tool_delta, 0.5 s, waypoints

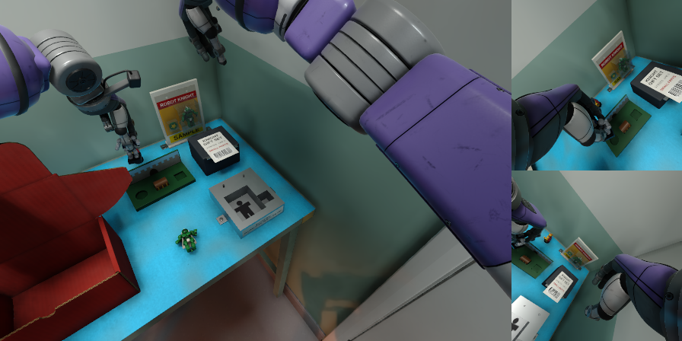R -83 203 507, 32 95 2, -55 17 82, 43, tips 15 18 125, 24 76 126, 7 75 126, -10 40 66. L -287 366 432, 6 99 -14, 37 -15 -92, 16, tips 15 -28 124, 24 -58 126, 6 -60 125, -10 -43 56. Base. Head -8 47. Camera 557, 0 73 68, 100 0 0

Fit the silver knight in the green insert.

R501501501500500500501t501500500i500500500m500499500r500500500 L499499501500500501486t502488497i498507497m500505498r500500500 B501492500
